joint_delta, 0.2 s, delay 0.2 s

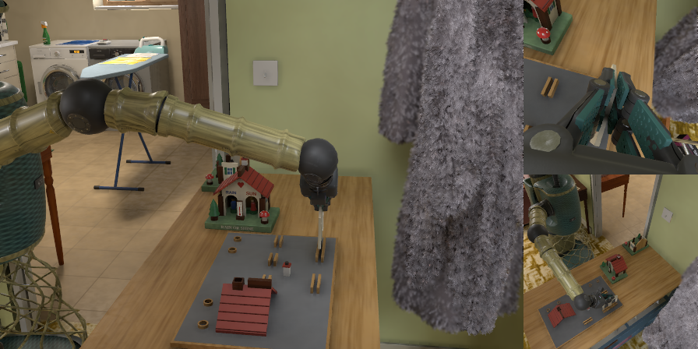R joints 118 23 18 48 23 -75 80, 1005 -284 956, 11 74 -67, 99 -14 0, 5. Torso joints 474. Camera 901 -1570 1469, -3 94 -33, 100 2 -2

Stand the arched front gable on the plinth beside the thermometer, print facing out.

R527492496484500471529495
